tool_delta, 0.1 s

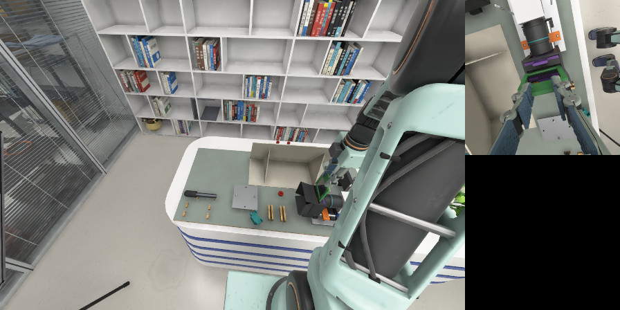R 348 511 385, 1 100 8, -11 9 -99, 31. Base. Camera 787, 0 72 70, 100 0 0

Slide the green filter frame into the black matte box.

R499499504500500499489 B500500500
